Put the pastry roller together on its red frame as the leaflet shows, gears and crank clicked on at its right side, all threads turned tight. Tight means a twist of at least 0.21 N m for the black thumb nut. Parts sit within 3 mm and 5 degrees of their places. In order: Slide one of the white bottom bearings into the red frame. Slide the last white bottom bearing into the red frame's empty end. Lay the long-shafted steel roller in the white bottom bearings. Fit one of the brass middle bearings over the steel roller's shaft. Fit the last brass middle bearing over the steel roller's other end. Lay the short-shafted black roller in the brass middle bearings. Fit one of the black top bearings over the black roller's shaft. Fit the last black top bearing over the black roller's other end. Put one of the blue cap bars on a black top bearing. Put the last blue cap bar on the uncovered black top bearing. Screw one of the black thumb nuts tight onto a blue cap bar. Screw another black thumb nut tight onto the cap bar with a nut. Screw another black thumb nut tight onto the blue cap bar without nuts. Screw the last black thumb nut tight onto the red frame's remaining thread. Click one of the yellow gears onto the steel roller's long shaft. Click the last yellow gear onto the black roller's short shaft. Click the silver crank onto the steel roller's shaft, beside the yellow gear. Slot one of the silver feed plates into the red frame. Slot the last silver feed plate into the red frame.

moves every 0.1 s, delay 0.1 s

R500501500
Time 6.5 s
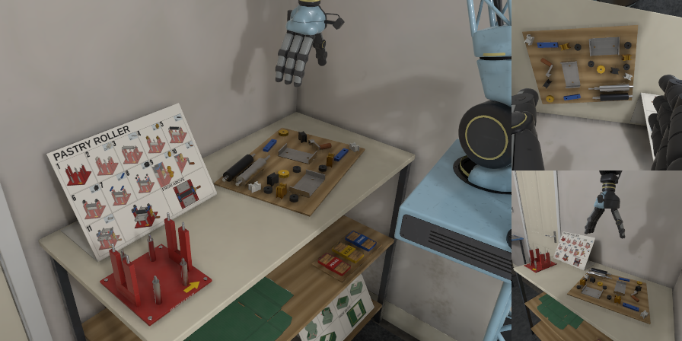C531 R538619587500600500440500420152t500408676i530590678m500590678r470590678e604496509

Ri500503499r500503499
Ri500513494r500513494
Ri500520490r500520490
Ri500528483r500528483
Ri500521485r500521485
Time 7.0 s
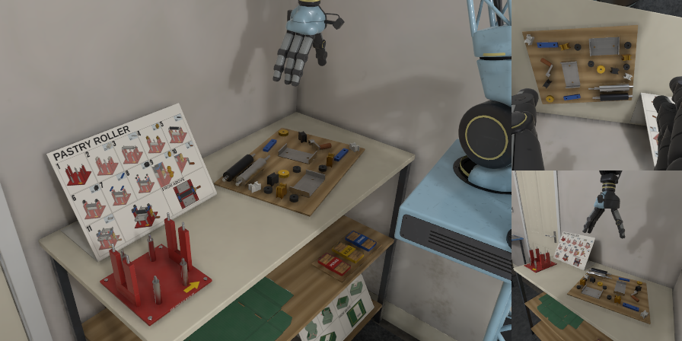C531 R538619587500600500440500420152t500408676i530606671m500590678r470606671e604496509

Ri500511491r500511491
Ri500505496r500505496
hold
Ri500507494r500507494
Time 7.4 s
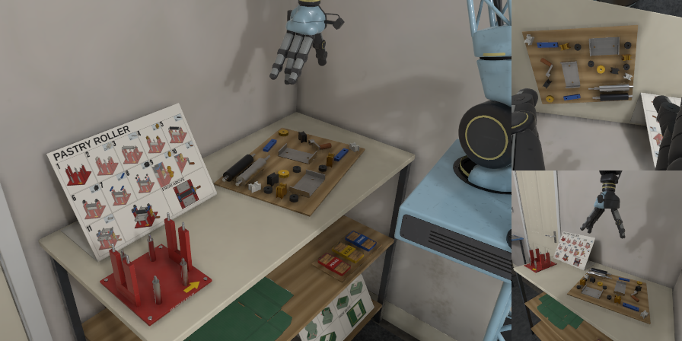C531 R538619587500600500440500420152t500407676i530619662m500590678r470619662e604496509

R503505503500501500500t500504500m500497500
R507512507500502500500t500507500m500493500
R511518511500503500500t500510500m500490500
R513520512499504501500t500510500m500490500
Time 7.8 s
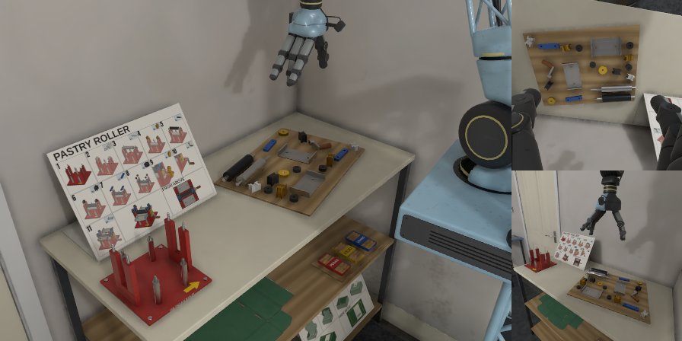C531 R540622589500600500438500421149t500413676i530624657m500585679r470624657e603496510

R513521513499504501500t500510499m500490499
R514522513500504500500t500508499m500490499
R514522514500504500500t500507500m500490500
R514521513500504500500t500506500m500490500
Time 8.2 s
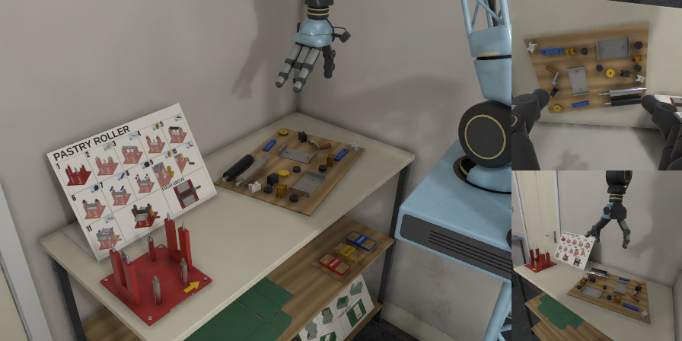C531 R545631594499600499434499425124t500424676i530625657m500571678r470625657e602498516

R514521513500504501500t500507500m500489500
R513522513500504501500t500507500m500488500
R513522513500504500500t500508499m500488500
R513521514500504500500t500508499m500489500
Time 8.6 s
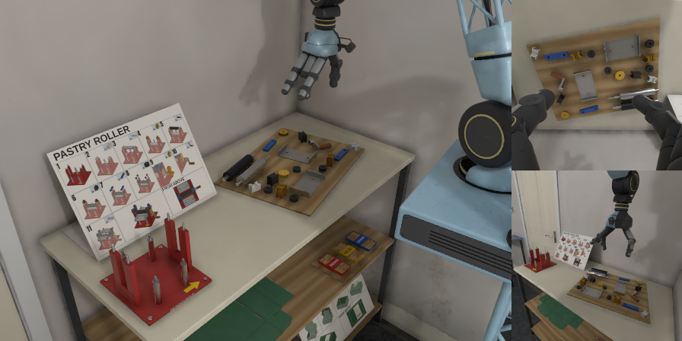C531 R551640600498600499430498429103t500431676i530625657m500558678r470625657e601501522

R513521514500505501500t500509500m500489500
R514521513500504501500t500509500m500489500
R514521513500504500500t500509500m500488500
R514522513500504500500t500509500m500488500
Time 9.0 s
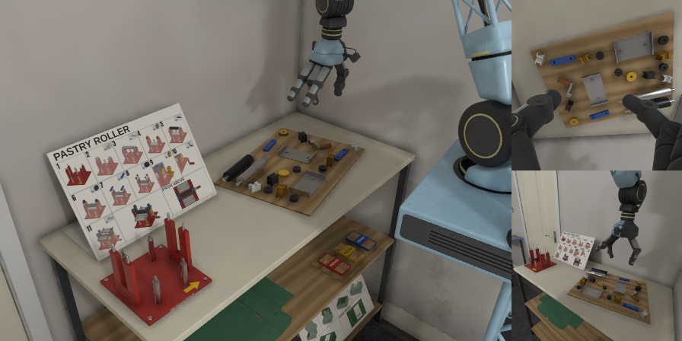C531 R557648606498600498425497434080t500441676i530625657m500544678r470625657e601504528

R513522513500504500500t500509500m500488500
R513522513500504501500t500510500m500488500
R513521514500504501500t500511500m500488500
R514521514500504500500t500512500m500495500
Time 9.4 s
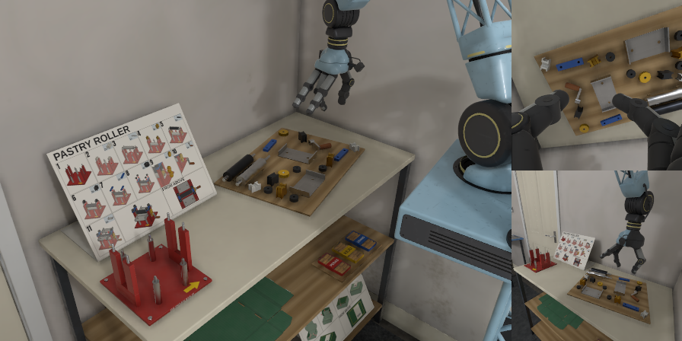C531 R562657611497600498421496438055t500451676i530625657m500530678r470625657e600508536

R514521513500504500500t500512500m500495500
R514522512500504501500t500512500
R513522513500504501500t500512500
R514522513500505500500t500508500
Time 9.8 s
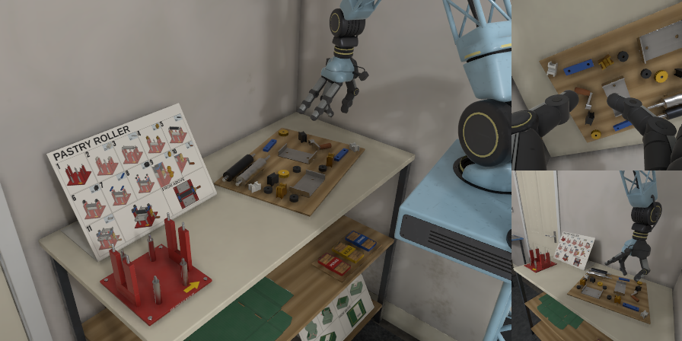C531 R568666617496600497418495443036t500465676i530625657m500524678r470625657e601513543

R513521514500504500500t500509498i500498501m500485495r500498501
R513521513500504501500t500501500i500500499m500499500r500500499
R514521513500504501500t500503500i500501499m500503501r500501499
R513522513500504500500t500502501
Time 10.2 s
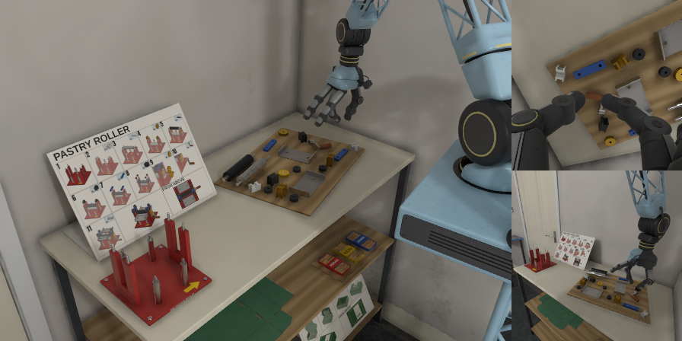C531 R574675622495600497414494449022t500472675i530623658m500518677r470623658e602519551

R513522513501504500500
R513521513501504501500
R514521513500504501500
R513521514500504500500
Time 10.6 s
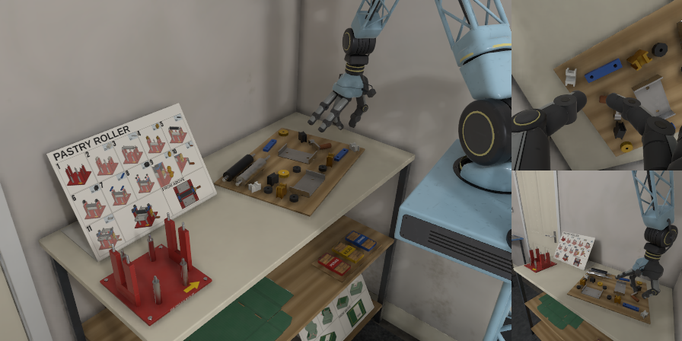C531 R580683628495600498412494453026t500474676i530625657m500523678r470625657e604525558

R513522513500504500500
R513521513500504501500e503514514
R513519512500504501500e503513512
R511517510500504500500
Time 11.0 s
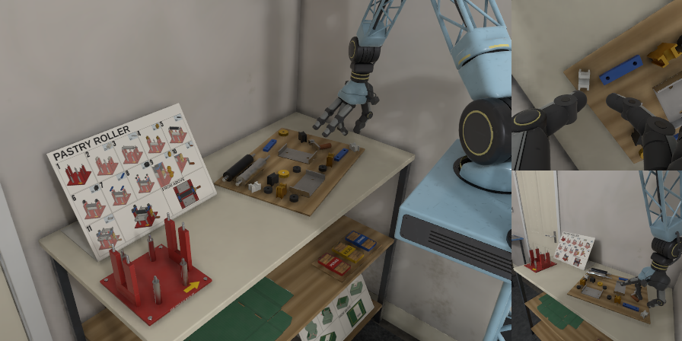C531 R585692634494600497409493459025t500474676i530625657m500523678r470625657e605531565

R507512506
hold
hold
R500501500
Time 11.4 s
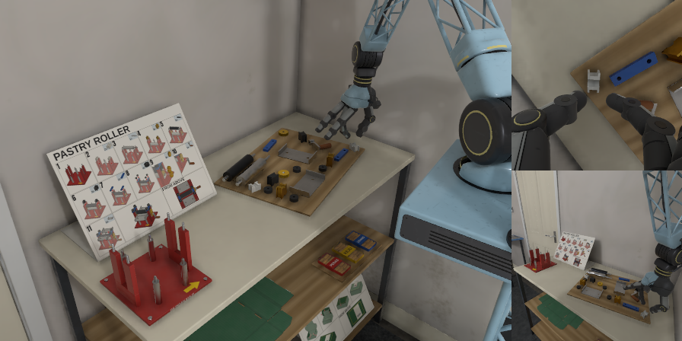C531 R588696636494600497408493461025t500474676i530625657m500523678r470625657e606535569

R501507501501500500500
R502514501501500501500
R501518501
R501519501
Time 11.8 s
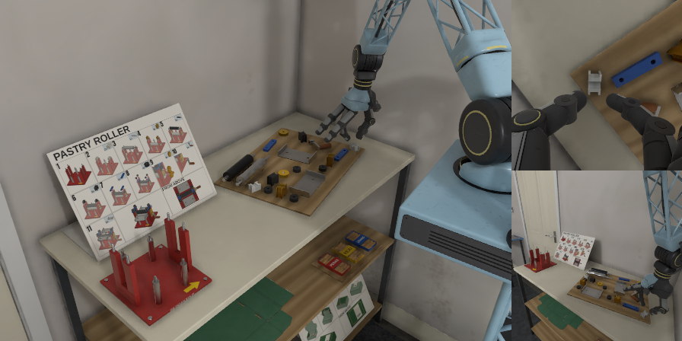C531 R588699636493600498408493461025t500474676i530625657m500523678r470625657e607537570

R501517500
R500514499t500502500m500498500
R500509499t500506500m500495500
Rm500495500
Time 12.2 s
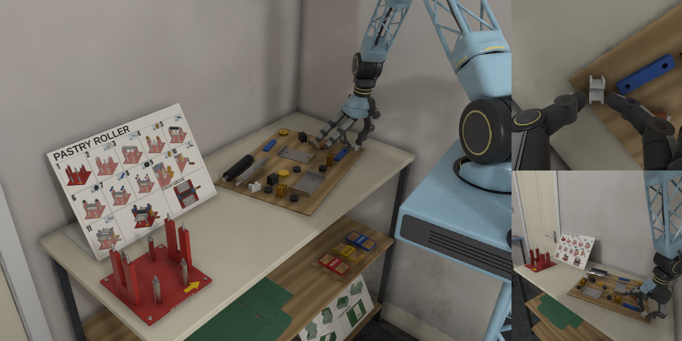C531 R589705636493600498408493461024t500475676i530625657m500522678r470625657e607541573

R500502500t500506500m500495500
R500502500t500503500m500498500
Rt500513494i500496503m500480491r500496503
R500501500t500525487i500493506m500460478r500493506
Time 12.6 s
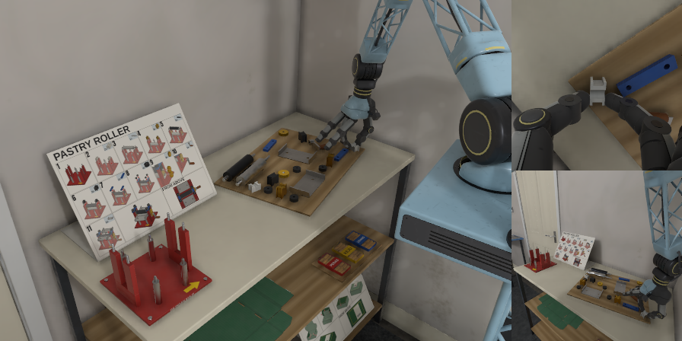C531 R589706636493600498408493461017t500480676i530625657m500519679r470625657e607542574

Rt500535480i500493506m500449465r500493506
Ri500492506m500450466r500492506
R500492500i500492506m500449466r500492506
R499482500i500492506r500492506
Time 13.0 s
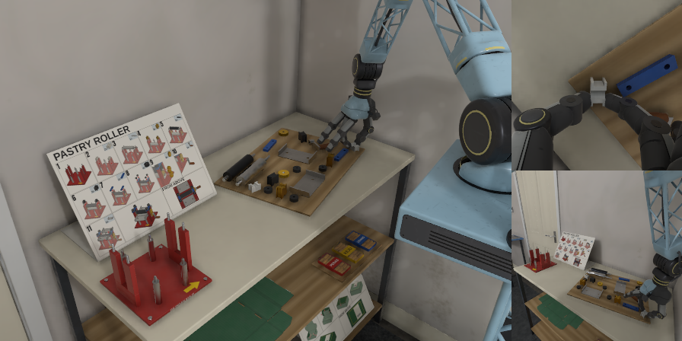C531 R589706636493600498408493461012t500482675i530616664m500518677r470616664e607542574

R500478500t500532482i500492505r500492505
R500482499i500492505r500492505
R500490500i500492505r500492505
Ri500492505r500492505
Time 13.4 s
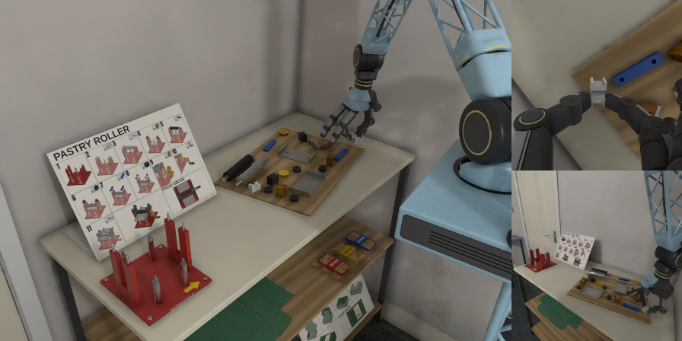C531 R589697636493600498408493461012t500482674i530606671m500518677r470606671e608537570

hold
hold
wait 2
R500502500
hold
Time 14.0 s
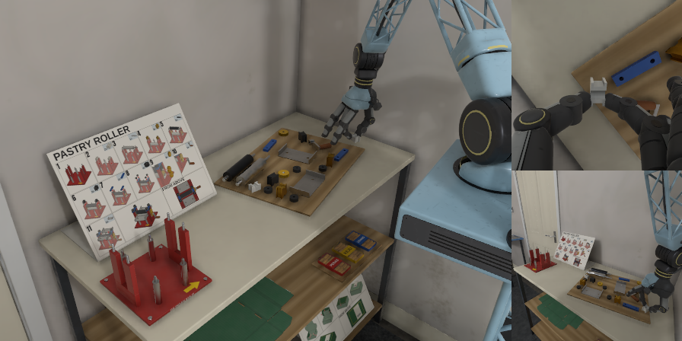C531 R589697636493600498408493461012t500482674i530599675m500518677r470599675e608536570

hold
hold
R494499493500503500500
R487497485500508500500
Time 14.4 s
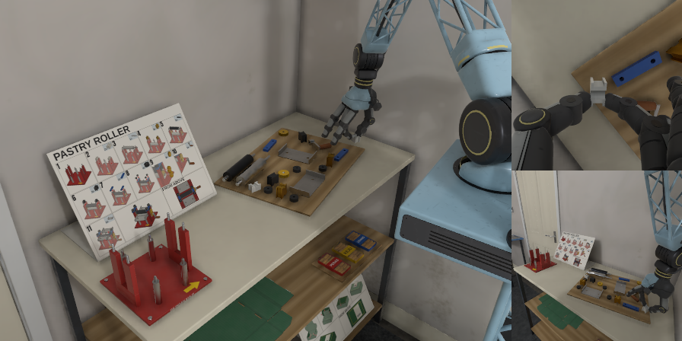C531 R588697636493600498408493462012t500482674i530599675m500518677r470599675e608536570

R478495473500513500500
R471493464500517500500
R465491457500521499500e465478468
R460490452499523500500e461478463
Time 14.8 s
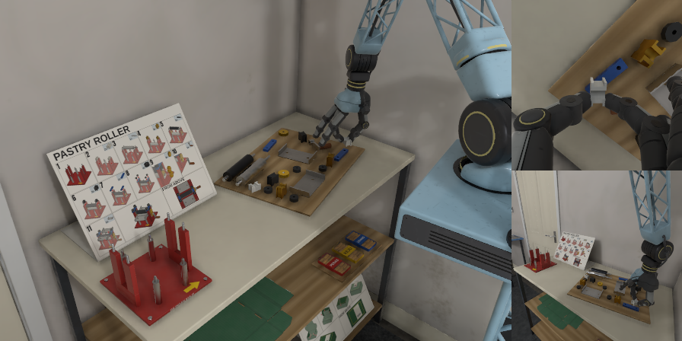C531 R578694624492600500402493482012t500482674i530599675m500518677r470599675e601531564

R459490452499524500500e463480462
R461491454500523500500
R463491456500522500500
R464492457499521500500
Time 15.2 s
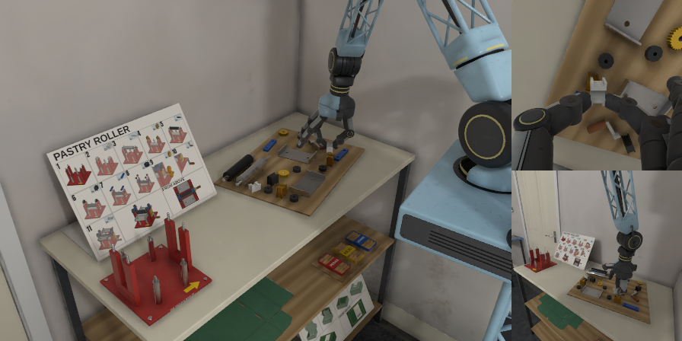C531 R561690605492600503402492516012t500482674i530599675m500518677r470599675e586523549

R465492458499520500500e477487464
R466492459499520500500e485486467
R465491458499520500500e490487470
R466491459500520500500e491488471
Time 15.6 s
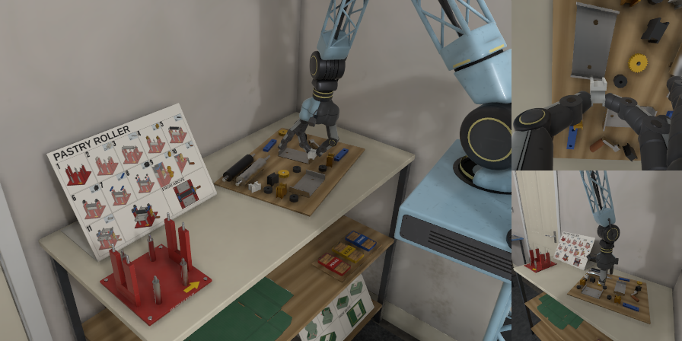C531 R546686587493600504411492545012t500482674i530599675m500518677r470599675e576518534

R466492460500520500500e490489471
R466492460500520500500e490491471
R466492460499520500500e490492471
R467492460500520500500e491493471
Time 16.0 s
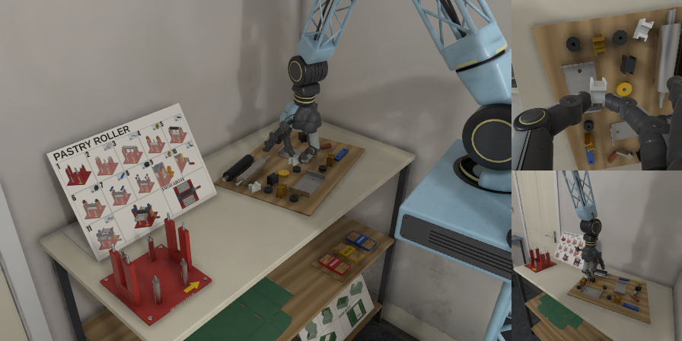C531 R531682571495600506427492568012t500482674i530599675m500518677r470599675e571514522

R467492461500520500500e492494472
R466493461500520500500e493495474
R466492461500520500500e493496476
R466492460500520500500e494496478
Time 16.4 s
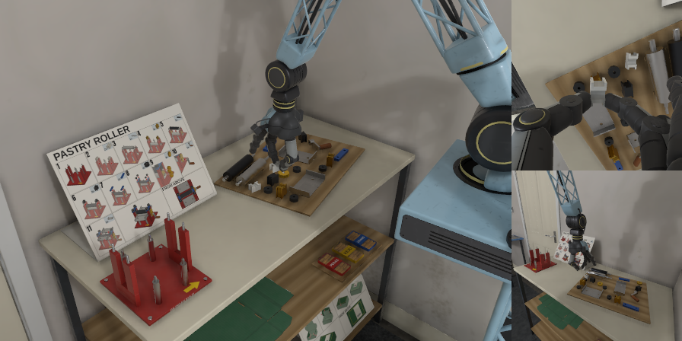C531 R517678554497600508450492586012t500482674i530599675m500518677r470599675e566512511

R466492460500520501500e494497479
R467492461500521501500e491499475
R466492461500520500500e488500469
R465492459500520500500t500532483m500449465e486502465
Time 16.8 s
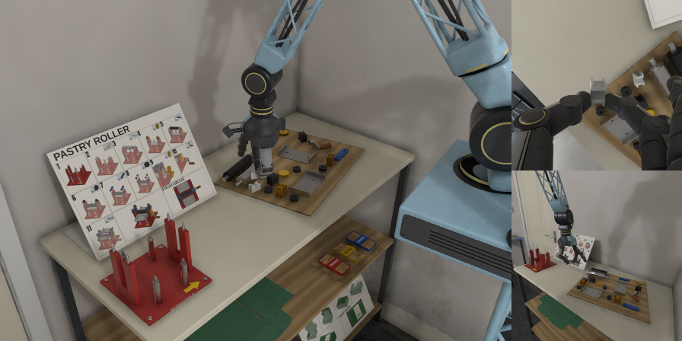C531 R503674538498600509478491597012t500482674i530599675m500518677r470599675e562511501

R463492457500522500500e485503463
R462491455500523500500e485505462
R460491453500524500500e485507462
R458490451500524500500e485509462
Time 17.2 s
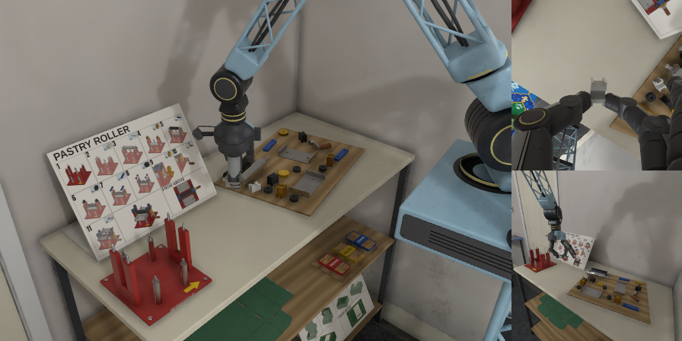C531 R487670519501600509510491599012t500482675i530599675m500518677r470599675e555513486

R458489451501525500500e485510463
R458490451501525500500
R458491452500525500500
R460492454500523501500
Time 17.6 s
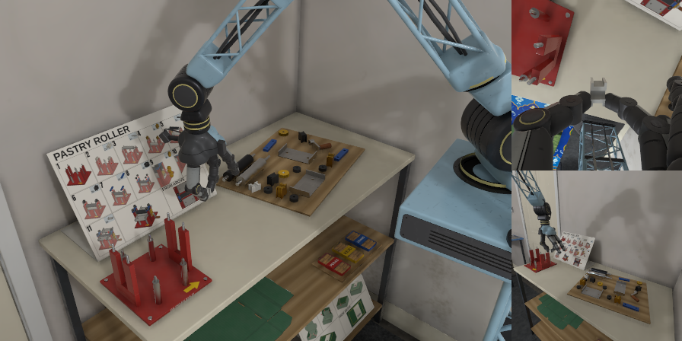C531 R469665499505600508545490589012t500482675i530599675m500518677r470599675e548518470

R466495460500520501500
R474501469500515500500
R486510484500509500500
R495514495
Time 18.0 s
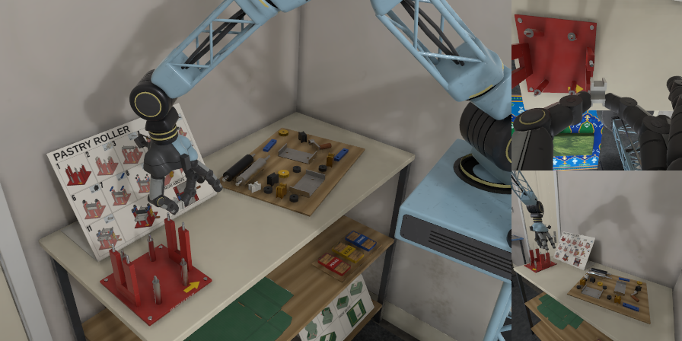C531 R455664484507599507567490574012t500482675i530599675m500518677r470599675e541525459

R499509500
hold
R500501500
hold
R501502500
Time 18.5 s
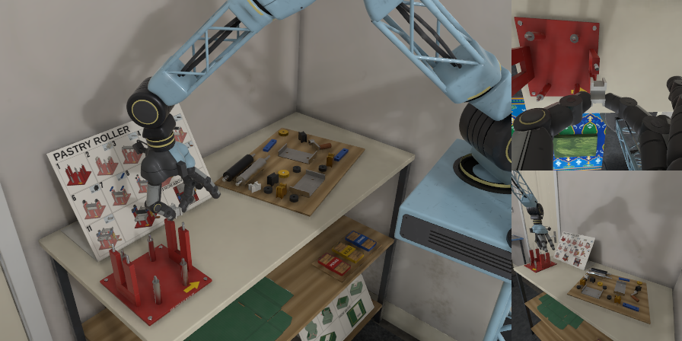C531 R455667483507600507568490573012t500482675i530599675m500518677r470599675e539528458

R502504500500501501500
R502508499
R501515499
R501520500
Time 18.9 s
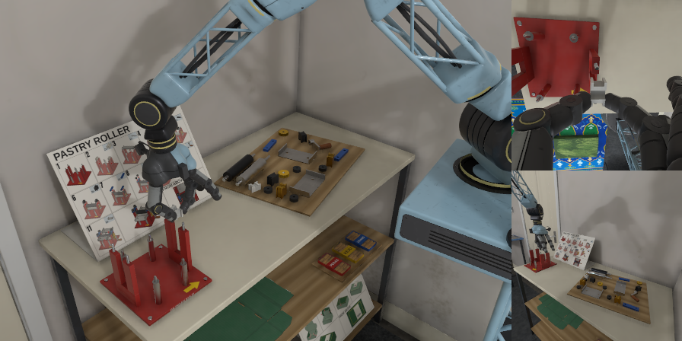C531 R455668483506600507568491572012t500482675i530599675m500518677r470599675e539528458

R500517500
R500510500
R501508500
R500508501
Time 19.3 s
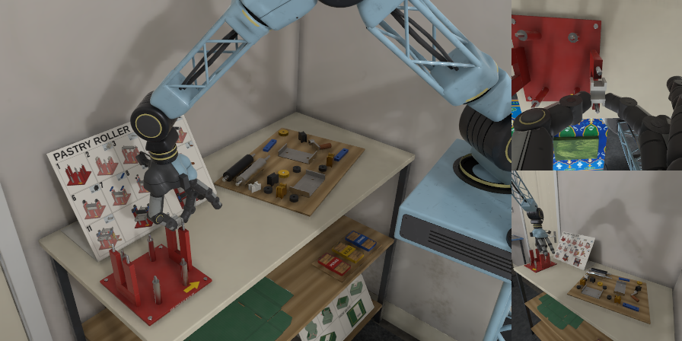C531 R455675483506600507568491573012t500482675i530599675m500518677r470599675e536531457

R500505500
hold
hold
hold
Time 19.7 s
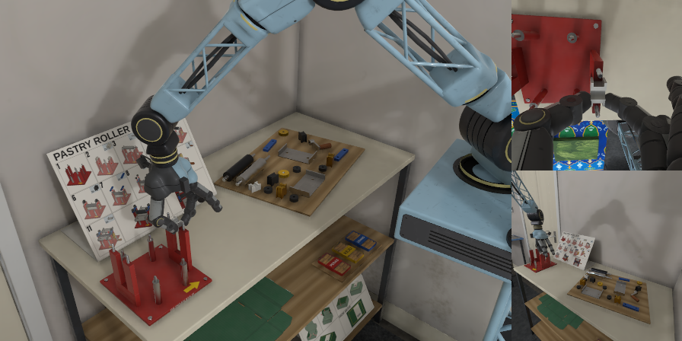C531 R455676483506600507568491573012t500482675i530599675m500518677r470599675e535532457

R500511500t500531483m500448464
R501521500
R501530500
R501533500
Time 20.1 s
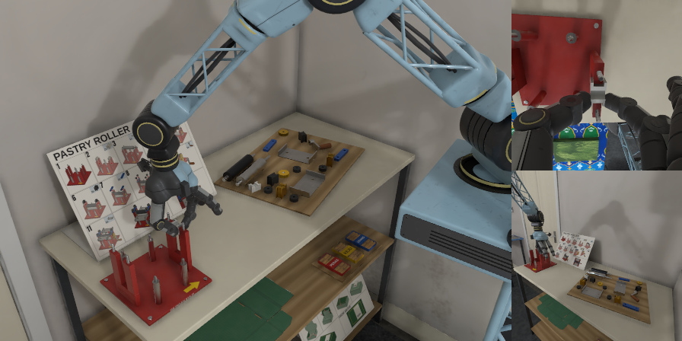C531 R455680483506600507568491573012t500482675i530599675m500517677r470599675e534534457

R501533500
R501530500t500524489m500458476
R500522500t500509497m500484494
R500514500t500499500m500499500
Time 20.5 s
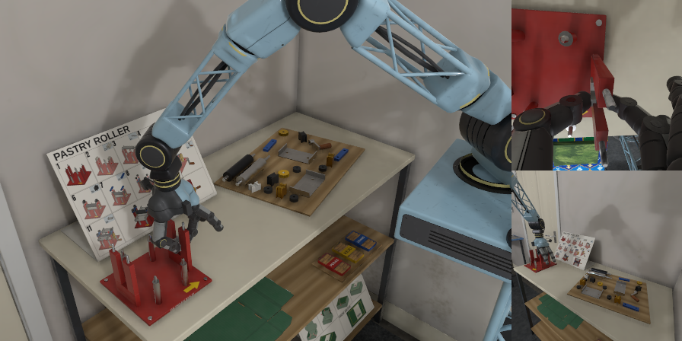C531 R455693483506600507568491573012t500482675i530599675m500518677r470599675e528541457

R500507500m500501500
R501503500t500500499
Rt500500499m500500499
Rt500498499m500502499
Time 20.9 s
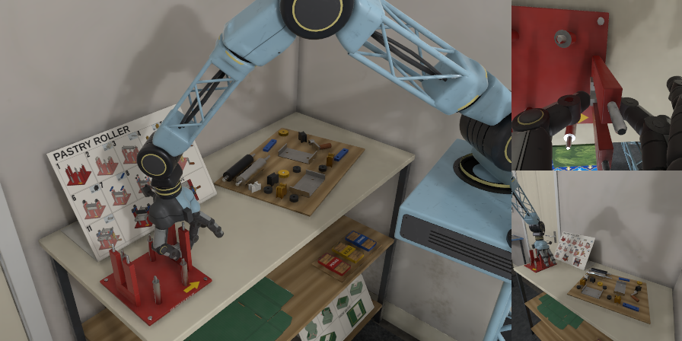C531 R455697483506600507568491573017t500480675i530599675m500520678r470599675e526543457

Rt500493500i500508495m500506500r500508495
R500495500t500492501i500514491m500507500r500514491
R500485500t500494501i500519487m500504500r500519487
R500470500i500515489m500501500r500515489
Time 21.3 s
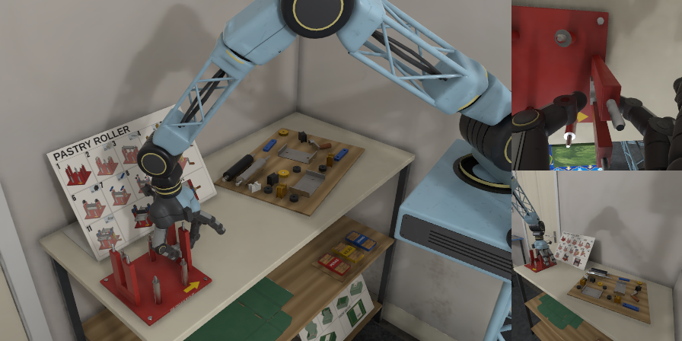C531 R455695483506600507568491573029t500474675i530608669m500526678r470608669e527543457

R500455500i500512491r500512491
R501447502500497500500i500507494r500507494
R503447506500491500500i500504496r500504496
R504458509500487500500t500502501i500501499m500498501r500501499
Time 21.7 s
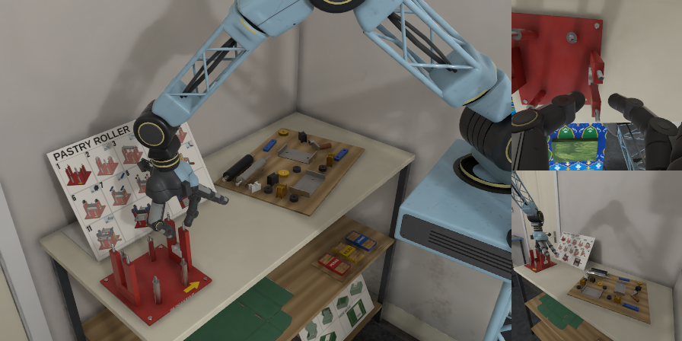C531 R456676483505600507566491575031t500472675i530623659m500526678r470623659e535533457

R505475510500486500500t500503500i500503497m500495499r500503497
R505489510500485499500t500515495i500501499m500477492r500501499
R505495511500484499500t500501500i500504496m500499500r500504496
R507497514499479500500
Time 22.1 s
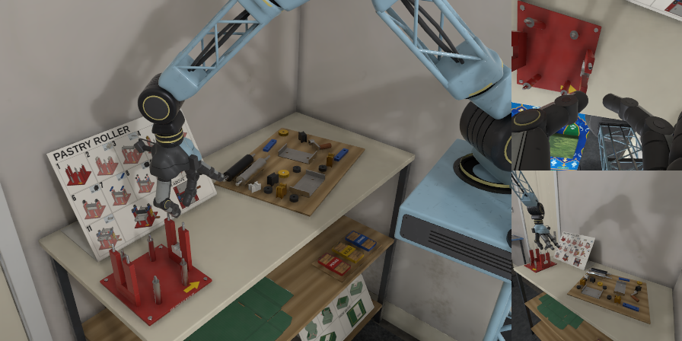C531 R458666487504600508548491587011t500479674i530619662m500513674r470619662e542524461

R510499520499471500500i500505496r500505496
R512503525499464500500t500497501i500503497r500503497
R514509527499460500500i500505496r500505496
R514511528499458500500i500502498r500502498e510493540
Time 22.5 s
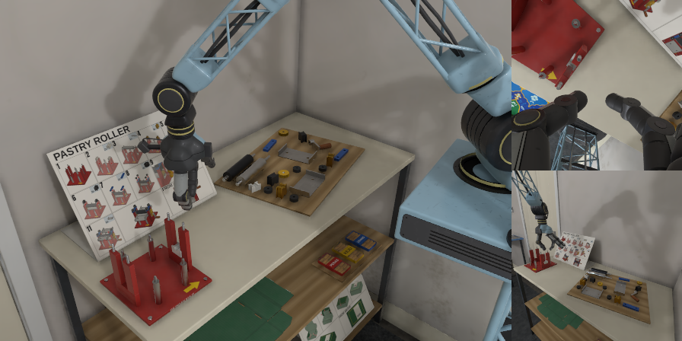C531 R462666496500600508506492600024t500475676i530622659m500523678r470622659e545520470

R514512528499458500500i500502498r500502498
R514512529499458500500
R514512528499458500500
R514512528499458500500
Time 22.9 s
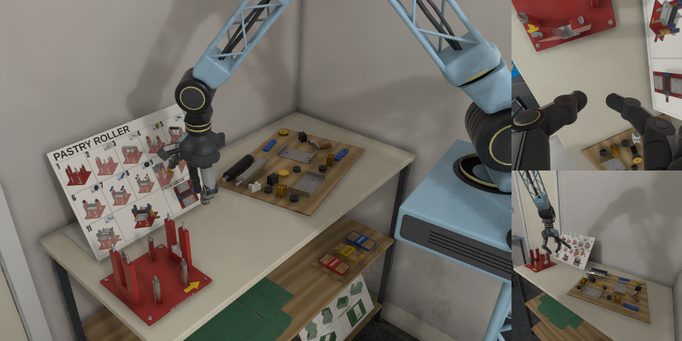C531 R468671508496600506447493584025t500475676i530625657m500523678r470625657e548519487

R515513529499457499500
R514513530499456499500
R514513530499456499500
R515513530500456500500
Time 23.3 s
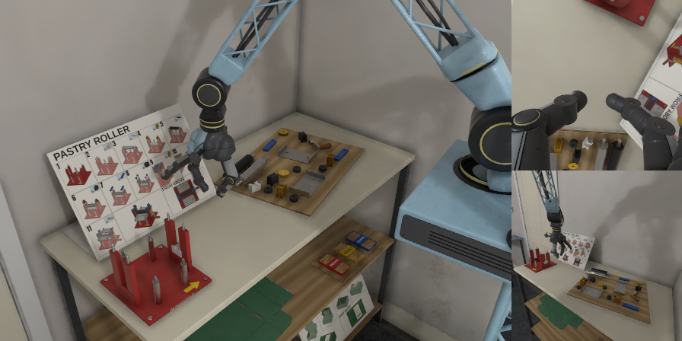C531 R474676520495600502407494536025t500475676i530625657m500523678r470625657e552520505

R515513530500456500500
R514512530500456499500
R513513530500456499500
R513513530500456499500
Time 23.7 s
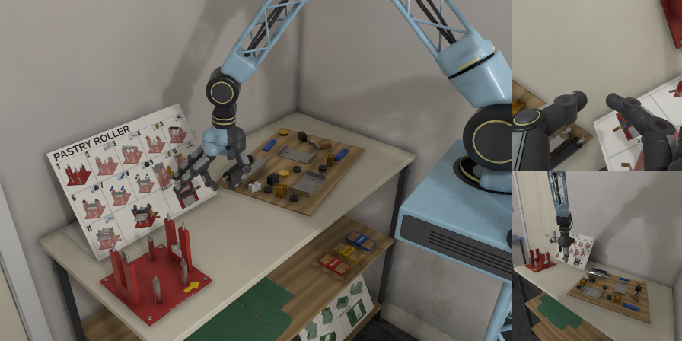C531 R480681532496600499404496472025t500475676i530625657m500523678r470625657e557524523

R514513529500456500500
R514513529500456500500e519516543
R515513529500456500500e520517541
R514513530501456500500e519517537
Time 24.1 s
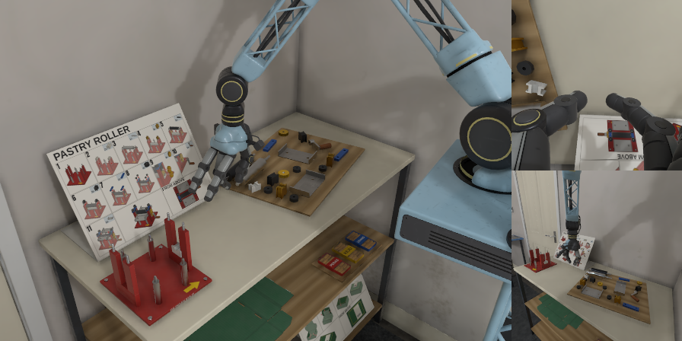C531 R486686544498600497440496420025t500475676i530625657m500523678r470625657e564531541

R514513529501456500500e519518534
R514513529501456500500e520519533
R514513530501456500500
R513513529501458501500
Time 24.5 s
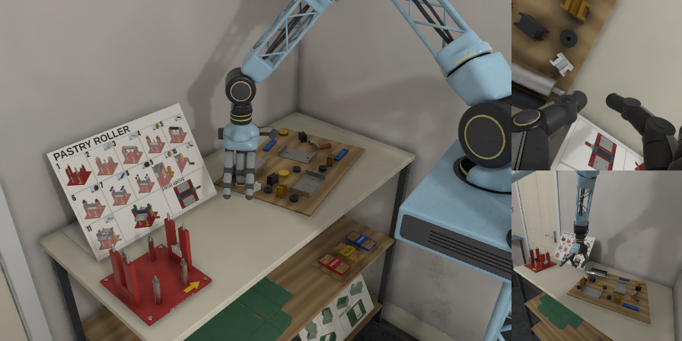C531 R492691557500600497501497400025t500475676i530625657m500523678r470625657e572539556

R512512525501462501500
R510510521501468500500
R507507515501477500500
R504504509500486500500
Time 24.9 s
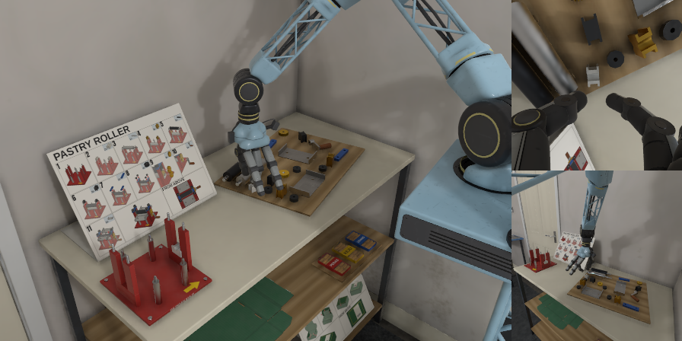C531 R497695567501600498551498414025t500475676i530625657m500523678r470625657e579546567

R502502504500494500500
hold
hold
hold
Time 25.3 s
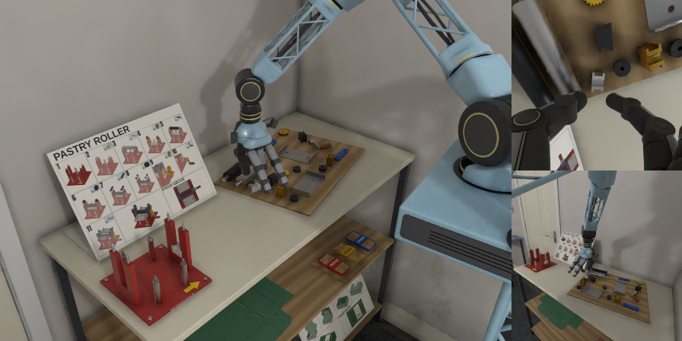C531 R498696568501600498558498419025t500475676i530625657m500523678r470625657e581548569

R506507504499501499500
R512513507497501498500
R513518508497501498500
R509518506498501499500
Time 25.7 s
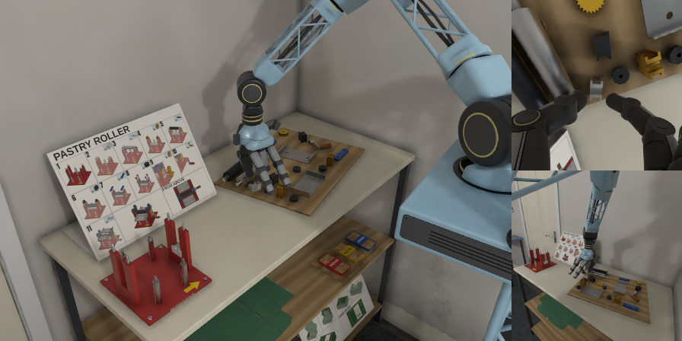C531 R501699570503600496558495418025t500475676i530625657m500523678r470625657e582550571

R505518502499501499500
R501515501t500501500m500499500
R500510500t500504500m500496500
R500506500t500503501m500496501
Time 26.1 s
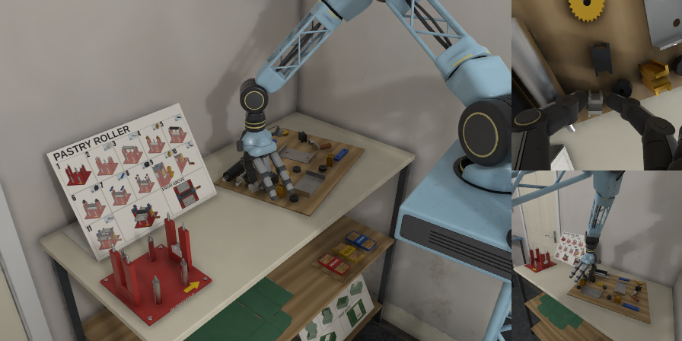C531 R503705571504600495557494418021t500477675i530625657m500522678r470625657e582555574

Rt500503501m500496501
R500504501t500504499i500499501m500492498r500499501
Rt500517492i500494505m500472486r500494505
Rt500529485i500493506m500455472r500493506
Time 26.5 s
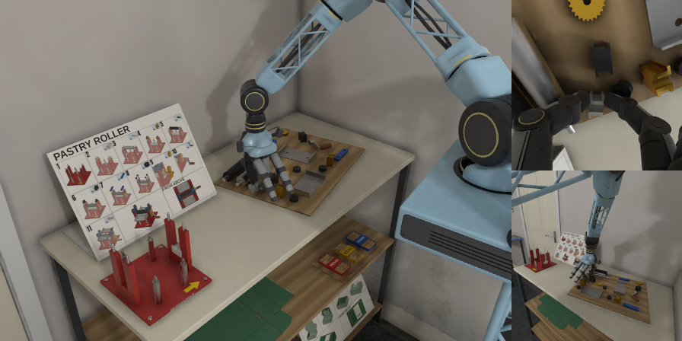C531 R503706571503600495557494418015t500480675i530624657m500518678r470624657e581555574

Rt500532482i500492506m500451467r500492506
R500501500t500532482i500492506m500450467r500492506
R500493500i500492506r500492506
R500483500i500492505r500492505e510489498
